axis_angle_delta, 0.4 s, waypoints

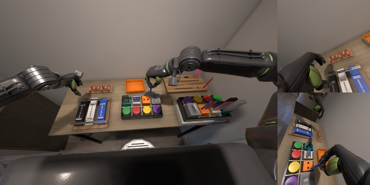R 401 -92 230, 2 3 -100, 52 85 3, 0, tips 15 38 124, 24 51 125, 7 55 126, -10 41 60, -20 38 55. L 423 312 201, 0 0 -100, -97 -25 0, 57, tips 15 -10 124, 24 -83 126, 7 -83 125, -10 -41 66, -22 -39 60. Base. Head -3 56. Camera 94 -3 620, 56 -3 -83, -6 -100 0

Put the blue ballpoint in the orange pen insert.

right position: -0.3 1.2 -1.7; rotation: 0.31 0.14 0.94 1.7; gripper: 0.0; thumb: 0.0 0.4 -0.1; index: -0.1 -0.1 -0.1; middle: 0.0 -0.3 -0.1; ring: 0.0 0.0 0.0; little: 0.1 0.0 0.0
left position: 0.0 0.0 0.0; thumb: 0.0 0.0 0.0; index: 0.0 0.0 0.0; middle: 0.0 0.0 0.0; little: 0.0 0.0 0.0
base: 0.0 0.0 0.0
head: 0.0 -0.1
